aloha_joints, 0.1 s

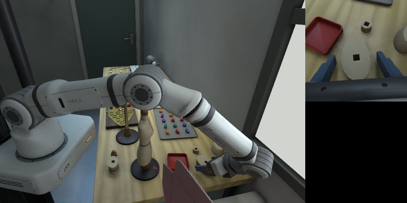R joints 1 69 58 32 86 36, 662 111 31, -45 54 -71, 76 65 1, 80. Torso joints 560. Base. Camera 537 -408 562, -16 87 -47, 98 18 1
[0.014, 1.210, 1.020, 0.566, 1.502, 0.633, 0.72, 0.560, 0.000, 0.000, 0.000]

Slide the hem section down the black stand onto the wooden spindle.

[0.010, 1.216, 1.034, 0.570, 1.483, 0.624, 0.61, 0.560, 0.000, 0.000, 0.001]
